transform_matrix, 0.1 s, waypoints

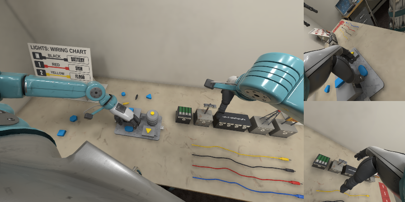R 463 -47 263, 0 0 -100, 100 0 0, 96, tips 15 -12 123, 21 106 124, 4 106 125. L 312 277 61, -1 0 -100, -27 96 0, 56, tips 15 -11 124, 21 -82 125, 4 -82 125. Base. Head 29 52. Camera 111 36 609, 55 30 -78, 48 -88 0
right matrix: 0.000 1.000 0.000 0.463 1.000 0.000 0.000 -0.047 0.000 0.000 -1.000 0.263; gripper: 0.096; thumb: 0.015 -0.012 0.123; index: 0.021 0.106 0.124; middle: 0.004 0.106 0.125
left matrix: -0.962 -0.273 -0.005 0.312 -0.273 0.962 0.002 0.277 0.004 0.004 -1.000 0.061; gripper: 0.056; thumb: 0.015 -0.011 0.124; index: 0.021 -0.082 0.125; middle: 0.004 -0.082 0.125
base: 0.000 0.000 0.000
head: 0.500 0.899

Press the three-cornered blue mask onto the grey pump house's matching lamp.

left matrix: -0.966 -0.260 -0.003 0.312 -0.260 0.966 -0.002 0.276 0.003 -0.001 -1.000 0.074; gripper: 0.054; thumb: 0.015 -0.012 0.124; index: 0.021 -0.081 0.125
head: 0.499 0.893
